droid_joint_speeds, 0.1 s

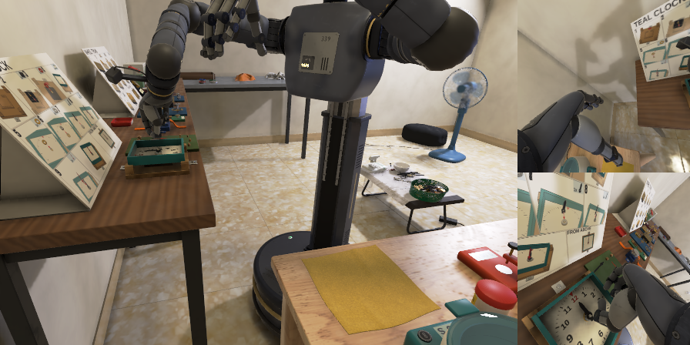R joints 100 14 -120 70 -87 102 -26, 585 -179 927, 0 0 -100, -20 -98 0, 9, tips 18 29 107, 18 64 108, 7 43 74, -10 41 66, -22 38 59. L joints 86 33 -54 98 58 -103 50, 591 156 1153, 0 0 -100, -100 0 0, 96, tips 15 12 123, 21 -106 124, 4 -106 125, -13 -107 122, -28 -104 102. Torso joints 680. Base. Camera 946 544 1166, -67 -63 -40, -69 72 2

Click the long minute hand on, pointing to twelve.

[0.15, 0.29, -0.09, 0.51, -0.36, -0.27, -0.45, 0.90, 0.000, 0.000, 0.000, 0.000, 0.000, 0.000, 0.000, 0.000, 0.000, 0.000, 0.000, 0.000, 0.000, 0.000, 0.000, 0.00, 0.00, 0.00, 0.00, 0.00, 0.00, 0.00, 0.00, 0.000, 0.000, 0.000, 0.000, 0.000, 0.000, 0.000, 0.000, 0.000, 0.000, 0.000, 0.000, 0.000, 0.000, 0.000, 0.000, 0.000, 0.000, 0.00]
